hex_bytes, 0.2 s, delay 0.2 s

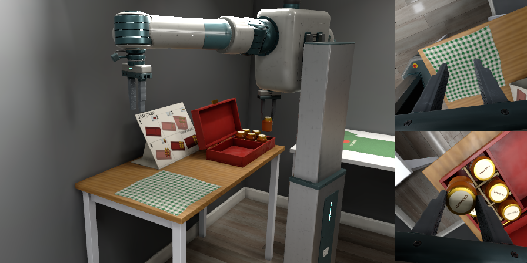R 422 516 2205, 0 100 -1, -98 0 -22, 51. L -229 303 1444, 0 100 0, -70 0 71, 46. Base. Camera 700, 0 26 96, 100 -1 0

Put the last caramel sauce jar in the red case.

8058057FF800800800B3E800800800800800800A3E800800800
